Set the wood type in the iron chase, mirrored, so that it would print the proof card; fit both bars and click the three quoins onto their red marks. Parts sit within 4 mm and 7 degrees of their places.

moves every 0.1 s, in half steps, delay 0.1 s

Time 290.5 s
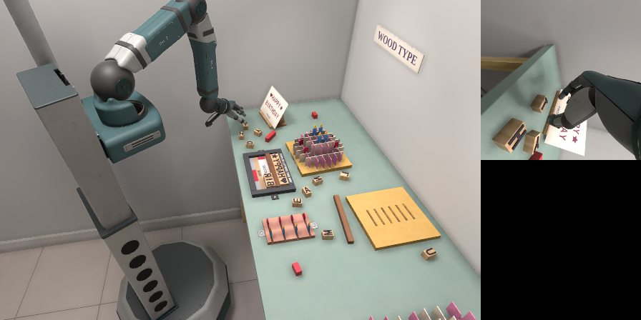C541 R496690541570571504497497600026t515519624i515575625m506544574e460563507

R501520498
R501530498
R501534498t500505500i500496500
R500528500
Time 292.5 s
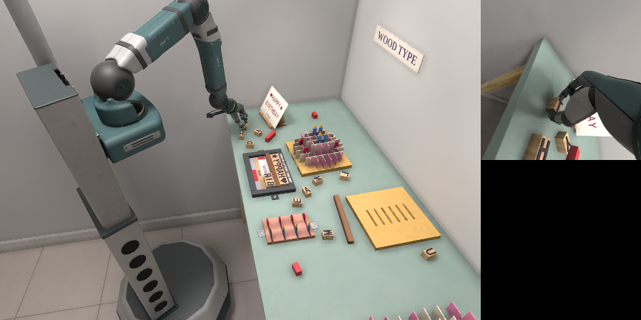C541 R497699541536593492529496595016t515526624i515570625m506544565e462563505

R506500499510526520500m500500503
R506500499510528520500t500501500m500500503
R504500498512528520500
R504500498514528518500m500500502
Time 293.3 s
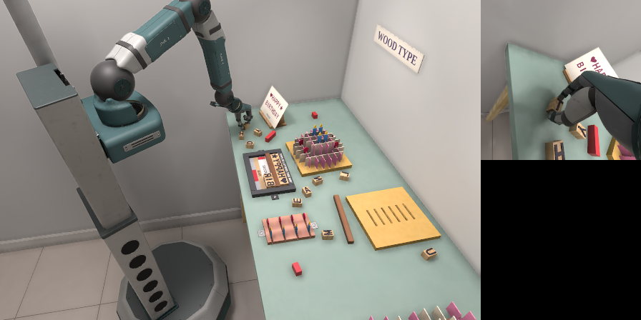C541 R497699541507600499564496577017t515525625i515570626m506543571e464561503

Rt500502500i500497500m500500501
R501500498500500500500
Rt500503499i501496499
R500500500t500509498i501491498m500500499
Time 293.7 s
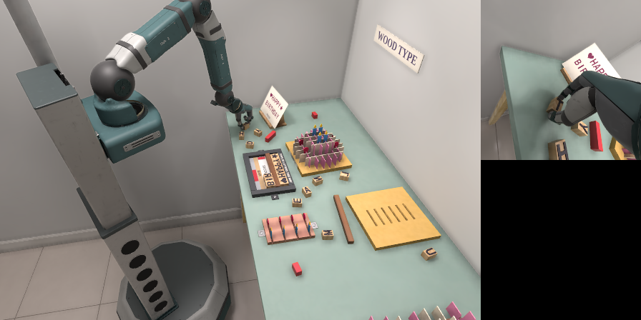C541 R497699541504600502569496572016t515525625i515570626m506543572e464562502

Rt501515496i502485496m500500497
Rt501519495i502482495
R500498500m500500497
R500488500t502519495i503482495m500500497
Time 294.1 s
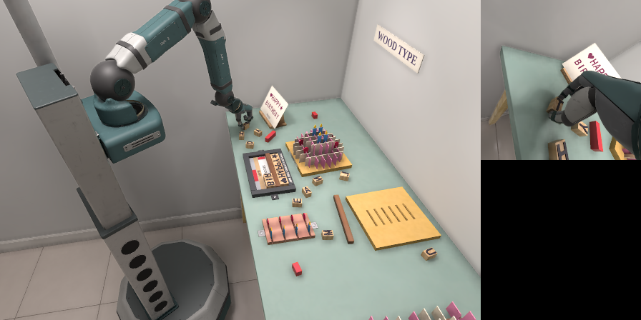C541 R497699541504600502569496572014t515527624i515568625m507543569e464562502

R502476494500502500500m500500497
R513464477501506498500m500500497
R525456458502510497500
R533462442502514497500i501481494m500501498
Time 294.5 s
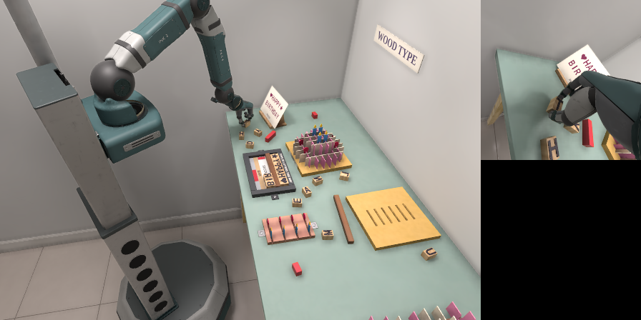C541 R499693538504600503571495570014t515527624i517568626m507543565e464557500

R536472431502516497500
R531484441502514497500
R523492454502510497500m500501498
R512496474501506498500
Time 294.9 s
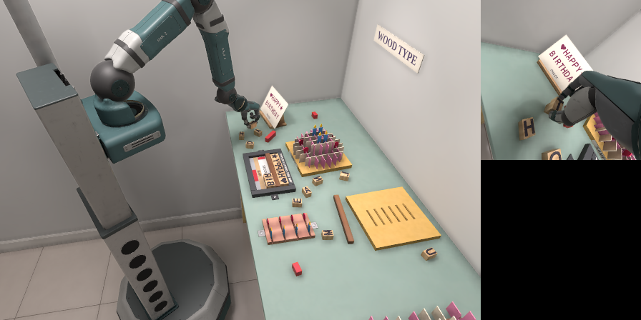C541 R506688526507600504578492562014t515527624i515568625m507544564e467551492

hold
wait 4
R501500498
hold
hold
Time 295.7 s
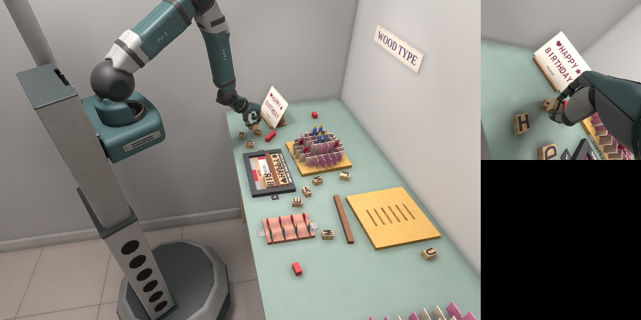C541 R507687524508600504579491561015t515527624i515568625m507545562e468551490

hold
R505500486500502497500
R513500467500506497500
R522500439502514497500
R528500415504520495500
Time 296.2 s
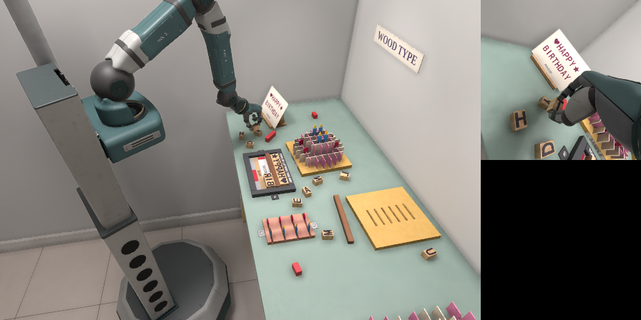C541 R508687520509600504580490559015t515527624i515568625m507545562e470551489

R529500401503522492500
R528500392502524491500
R523500389502526491500
R519500388502526491500
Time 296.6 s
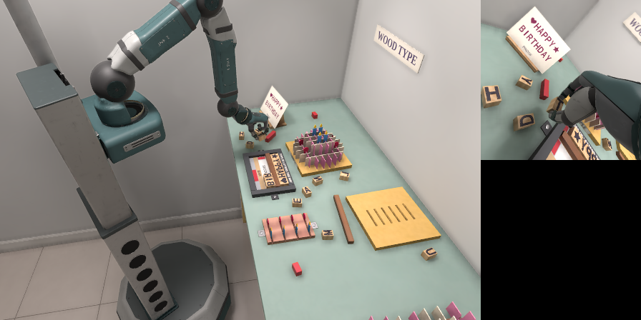C541 R514687501514599505588485546015t515527624i515568625m507545562e476552478

R512500387502526491500
R506500388502526491500
R499500390502526491500
R496502398500524490500
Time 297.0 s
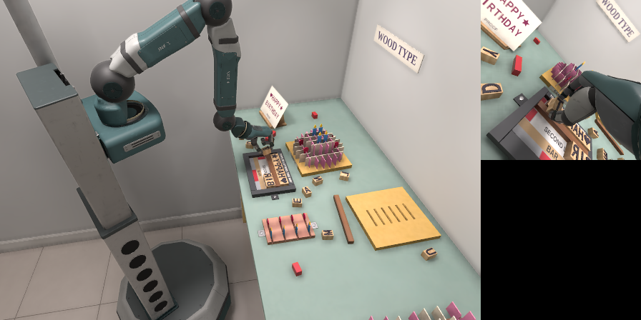C541 R517687481520598504593479530015t515527624i515568625m507545562e482554465

R495502422501518493500
R497502449500512497500
R497502472498506499500t501518495
hold
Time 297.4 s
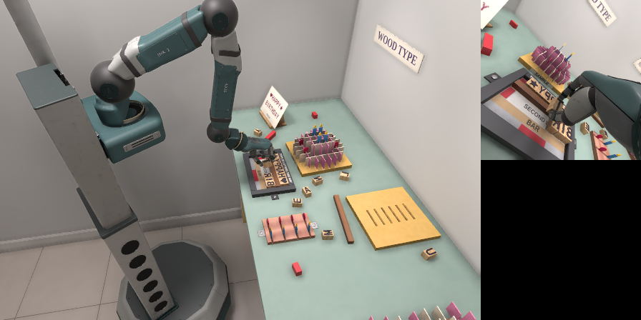C541 R516687462526597501596474514015t515527624i515568625m507545562e485556455

hold
hold
R496506499501502498500
R492512497504504498500
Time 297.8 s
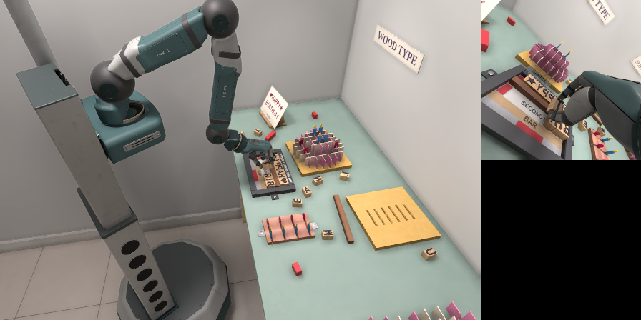C541 R516688460527596500595474514015t515527624i515568625m507545562e486557454

R494522498504504498500
R496530499
R497528500
R498524499
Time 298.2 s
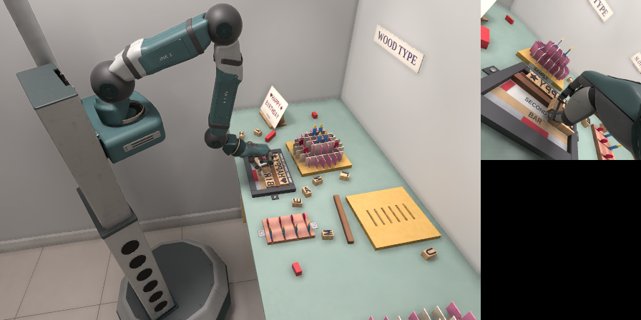C541 R515691460528596502595472511015t515527624i515568625m507545562e488562453

R500518497
R501514498
R504508498501502498500
R504504495
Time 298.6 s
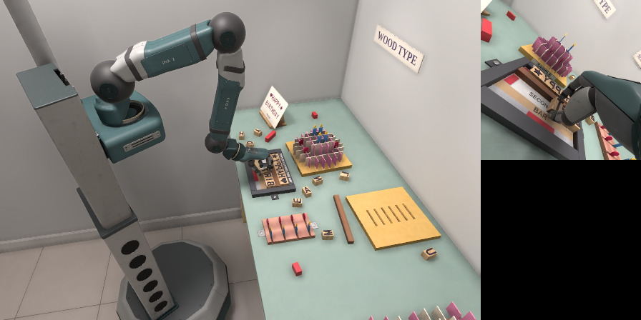C541 R514696459528596501595472511015t515527624i515568625m507545562e490567453

R504502495
hold
hold
hold
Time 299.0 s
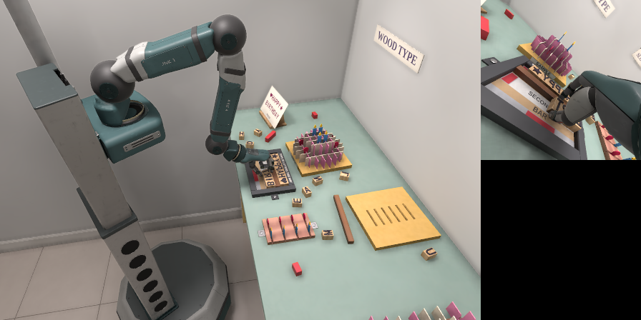C541 R515697459529596502595471510015t515527624i515568625m507545562e490568453

Rt500509498i502490498
Rt501500500i500499500
R503500500t500498500i500502500
R504500501t500496500i500504500
R504498501t500494500i500506500m500499503
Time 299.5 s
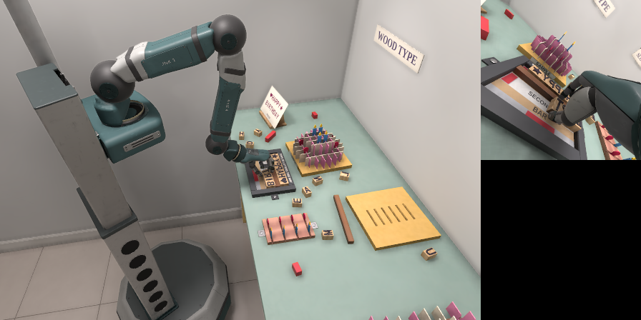C541 R515697459528596502595472510017t515525625i515570626m507545562e490568453

Rt500494500i500504500m500499506
Rt500497500i500501500m500500507
R500494500m500500506
R500482500t500501500m500500505
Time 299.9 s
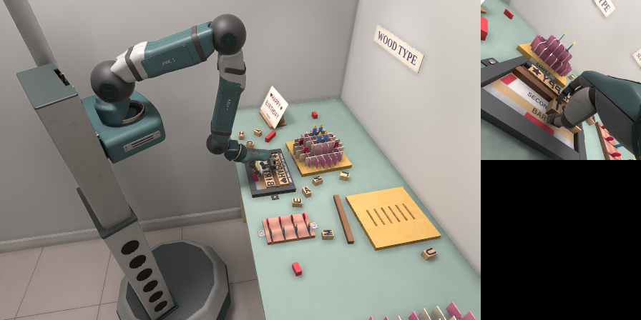C541 R516697459528596502595472510025t515519625i515574625m507544568e490567453

R500468500m500499504
R500460500
R500460500
R500474500m500500501
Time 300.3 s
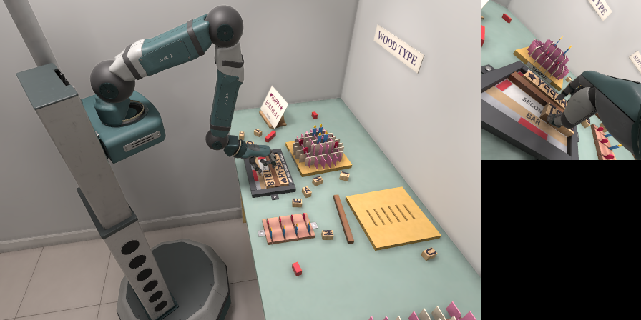C541 R516691459529596502595471510024t515520625i515574626m507543573e488561453

hold
hold
hold
B500500503
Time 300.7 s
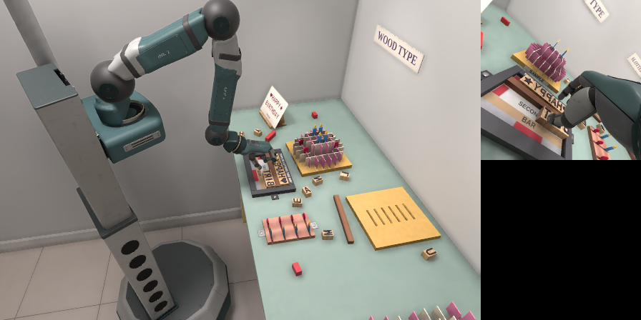C541 R516687459528596502595472510024t515520625i515574626m507543574e486558453

B498500510
B496500522
B494500535
B493500546
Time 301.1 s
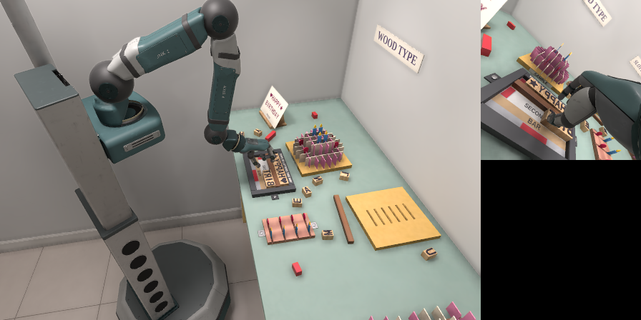C541 R514687463528596503595472514024t515520625i515574626m507543574e485558455

R499500502 B491500555
B489499563
B488499570
B488499574
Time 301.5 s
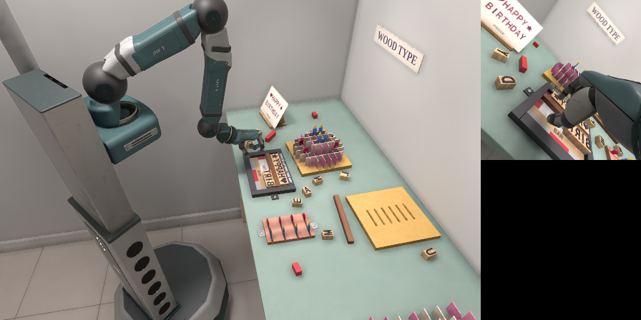C541 R505688480527596508591472530024t515520625i515574626m507543574e478558466

B487499577
R501500502 B487499578
B487499579
B487499577
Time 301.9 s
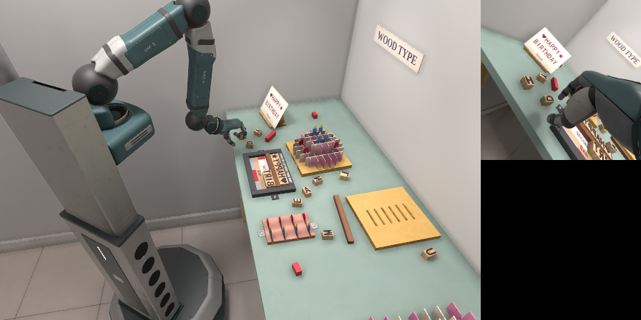C541 R488687500525596514582471550024t515520625i515574626m507543574e466558480

B487499572
B489499566
B490499559
B492499551
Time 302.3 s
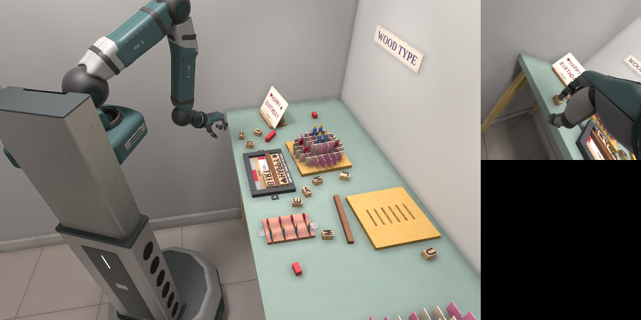C541 R469687514522596519570471566024t515520625i515574626m507543574e451558490

R500500500 B493500541
B495500529
B497500518
R502500500
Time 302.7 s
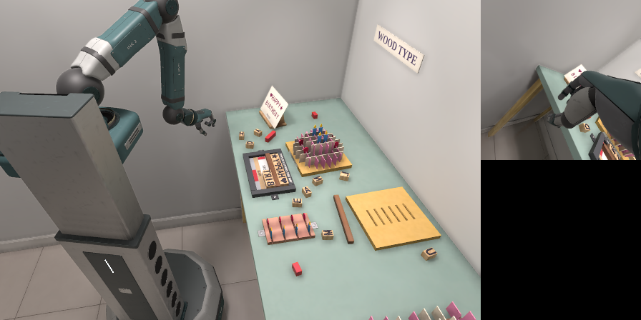C541 R458687520519596521562471573024t515520625i515574626m507543574e441558494

hold
hold
hold
hold
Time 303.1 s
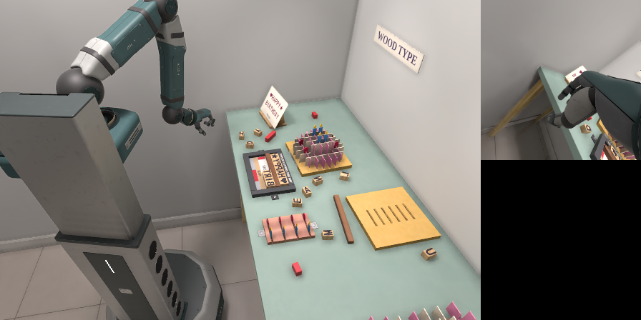C541 R457687520519596521561472574024t515520625i515574626m507543574e440558495

R506500501497498496500
R517500504493494493500
R531500508486488486500
R542500510481484480500
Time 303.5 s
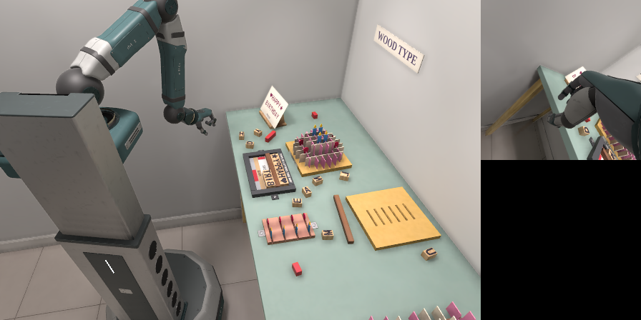C541 R460688521522596518558472576024t515520625i515574626m507543574e441557494

R550500511479482477500
R554500509476480475500
R555502507474480475500
R555504505475480477500
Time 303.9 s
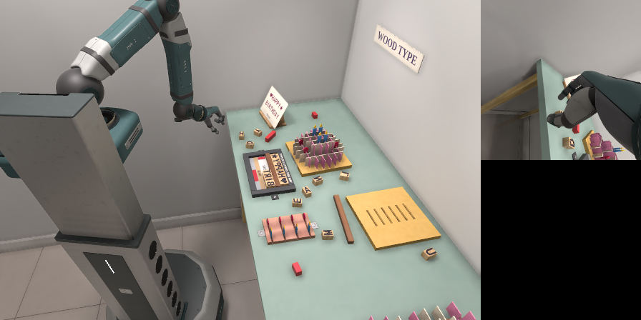C541 R471688522537593507542477588024t515520625i515574626m507543574e442556492

R555504503477480477500
R555504503477480477500
R557506500477482477500
R552508499477484479500
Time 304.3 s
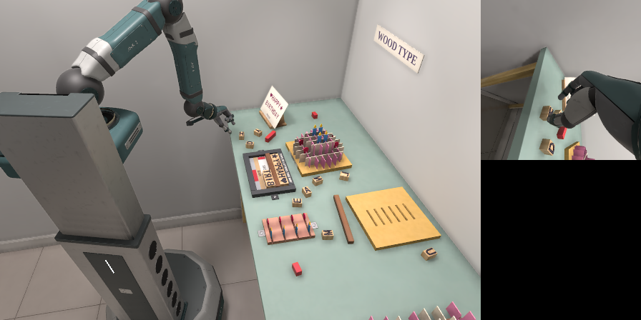C541 R484688523552585497525488596024t515520625i515574626m507543574e445557490

R540510497482488484500
R526510496489492491500
R512506498495496495500
hold
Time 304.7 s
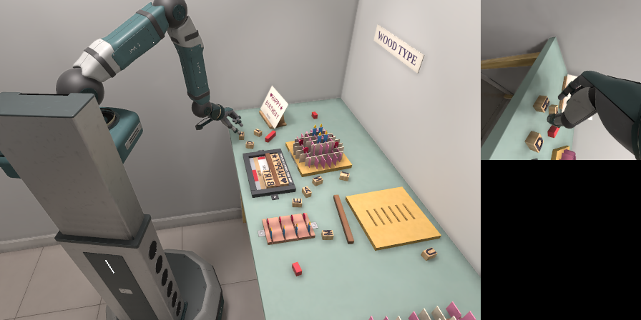C541 R491690522561579492517497599024t515520625i515574626m507543574e448560489

hold
hold
R501510504
R503520508500500502500
R503530506
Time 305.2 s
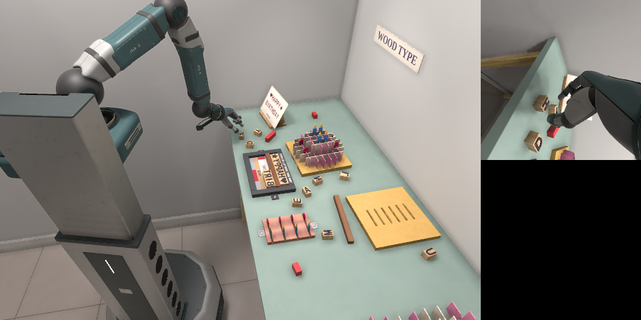C541 R492691523561579493516497599024t515520625i515574626m507543574e448561489

R503532504t500501500i500499500
R500528500t501506499i501494499m500500499
R500518500t500504500i500496500m499500500
Rt500507499i500494499m500500499
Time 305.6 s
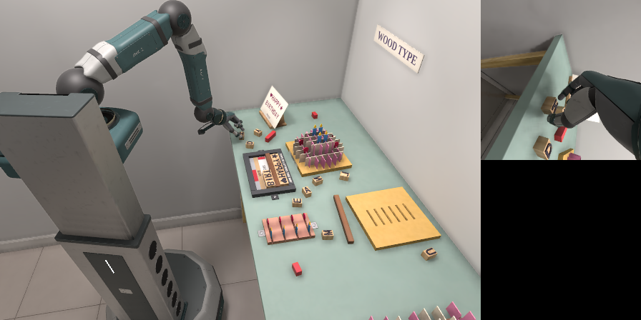C541 R492697523561579492516497599021t515522624i515572625m507543574e450567490

Rt500499500i500501500m500500501
R500502500t500506499i500494499m500500499
R500504500t501512497i502488497m500500497
R500502502501504506500t501515496i502485496
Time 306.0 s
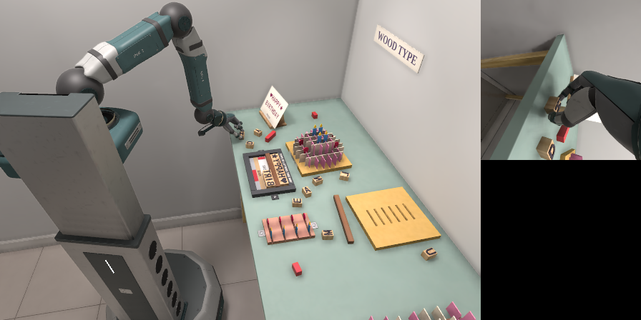C541 R492698523561579492516497599017t515525624i515569625m506543574e450568491

R502500502504510514500t501512497i501489497m500500497
R504500501505516520500t501508498i500492498m500500497
R504498501505520524500t501506499i500493499m500500497
R504498499507522525500t502505499i501495499m500500497
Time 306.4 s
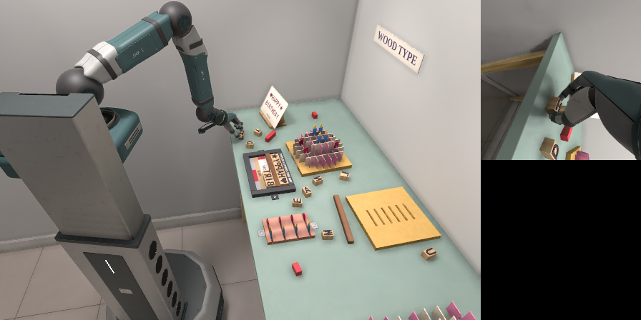C541 R492699523553584490523496597015t515526624i515568625m506543569e450566490

R504500499509524525500t501504500i501496500m500500497
R506498501509526523500t501503500i501497500m500501498
R506498501511526523500t500502500i500498500m500501500
R504500499511526521500m500500502
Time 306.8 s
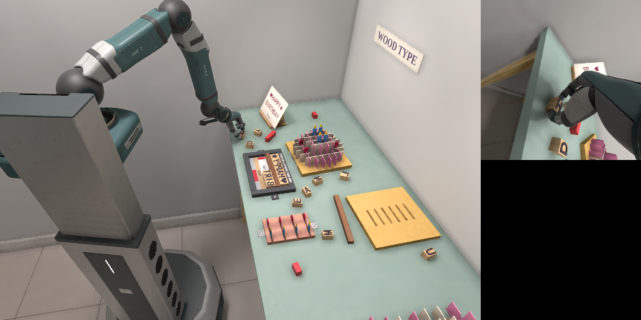C541 R493699523535593488540496591016t515525624i515569625m506544566e450564488

R504500497511526519500t500501500i500498500m500500503
R504498499513526518500i500499500m500500503
R504498499513528518500m500500503
R504500497515528518500t500501500
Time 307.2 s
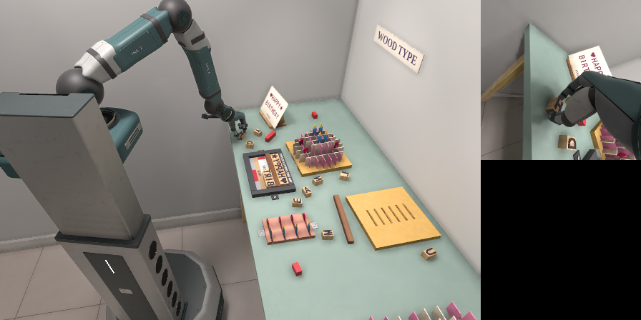C541 R493699523519598491558496581017t515525625i515569626m506544568e451563487

R504500497514528516500m500500502
R503500495514528514500
R504500497516528514500
R502500498514524510500m500500501
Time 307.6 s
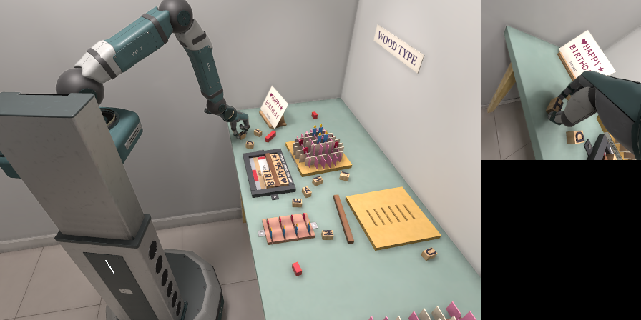C541 R493699523505600499574496567017t515524625i515569626m507544571e452563486

R502500498511518509500
R502500498507510505500
hold
R500502498500500500500i500499500
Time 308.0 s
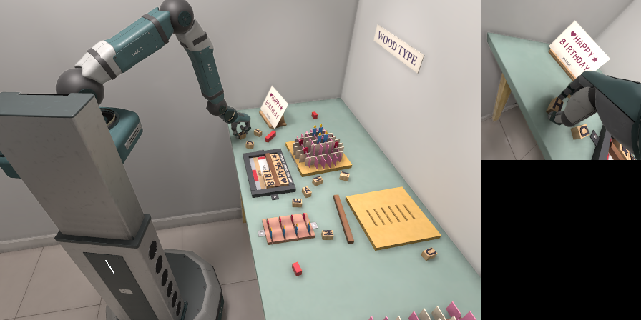C541 R493699523499600507583497556017t515524625i515569626m507543571e453563485

Rt500502499i500498499m500500501
R500500500t500508498i501492498m499500500
Rt501514496i502486496m500500497
Rt501518495i502483495
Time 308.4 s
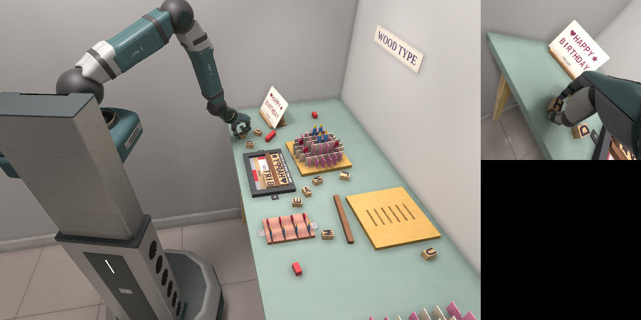C541 R493699523499600507583497555016t515525624i515569625m506543572e453563485

R500498500m500500497
R500488500i502483495m500500497
R501476496m500500497
R510460485502504498500m500500497
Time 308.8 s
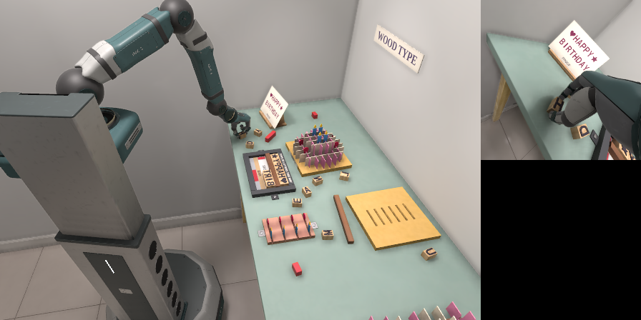C541 R493698523499600507583497555014t515527624i515568625m506543568e452562485

R518452471502508498500
R521462465502508498500m500501498
R520478467501508496500
R513492480
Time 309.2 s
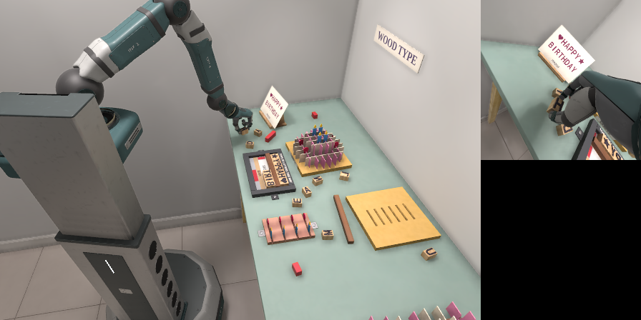C541 R496690518501600508585495552014t515527624i515568625m506544565e452555480

R505498491m500501499
hold
hold
R506498487502504498500
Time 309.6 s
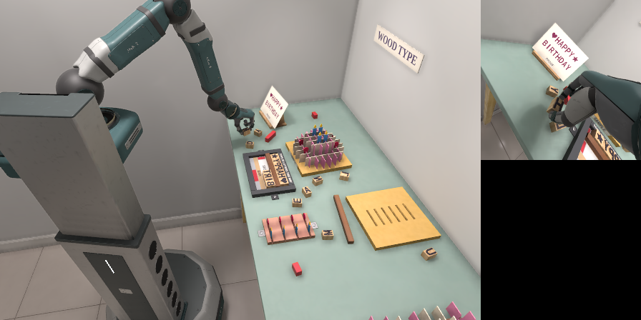C541 R498688515503600509586493550015t515527624i515568625m506545563e453554479

R516496470501508496500
R529496444503512494500
R538498420505518491500
R541500404505522491500
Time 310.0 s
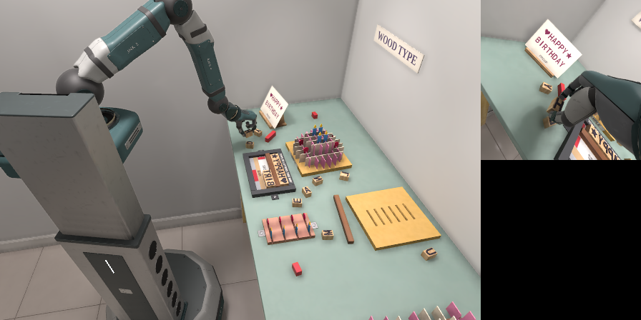C541 R502688509506599510588490546015t515527624i515568625m506545563e455554475

R540500396505524489500
R536500392505524489500
R531500391503524490500
R526500394503522490500
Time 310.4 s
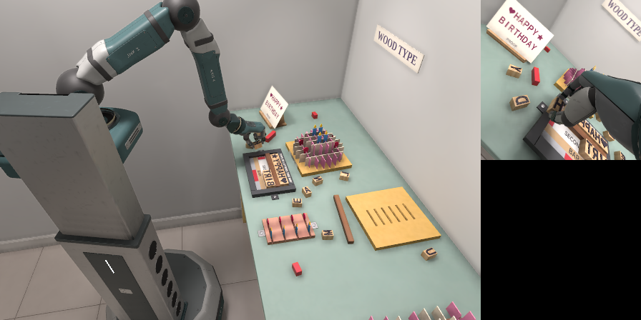C541 R510688488515598512594482529015t515527624i515568625m506545563e461555464

R521502400500522488500
R513502421501516492500
R507500449499510494500
R505500475500506498500
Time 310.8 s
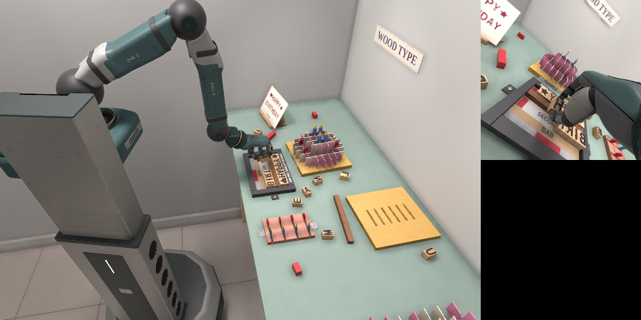C541 R515688469524597511596475515015t515527624i515568625m506545563e465557453

hold
hold
R500498498
R500500498500500498500
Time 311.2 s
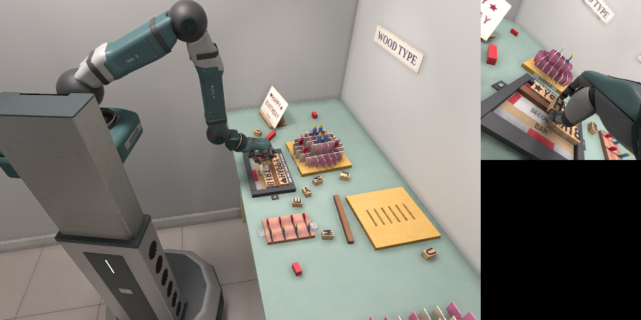C541 R515688465525596510596474512015t515527624i515568625m506545563e466557451

R496506499497498496500
R492512497497498496500
R492520497497498496500
R494528499
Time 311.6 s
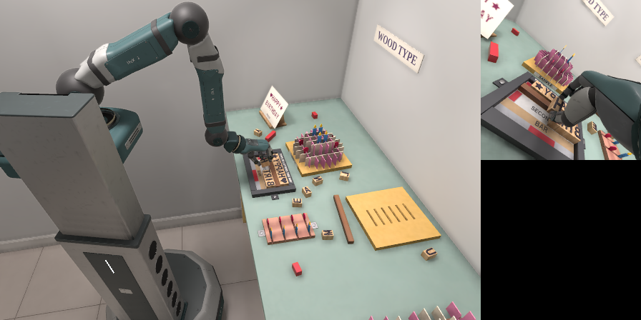C541 R514689465527596510595472513015t515527624i515568625m506545563e467559451

R498528500500500498500
R500524500
R500518498
R500512498
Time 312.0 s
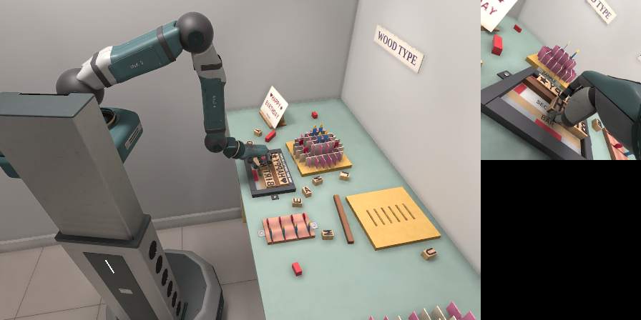C541 R514695465528596509595471514015t515527624i515568625m506545563e469565451

R503508495
R505504495500502500500
R503502495
hold
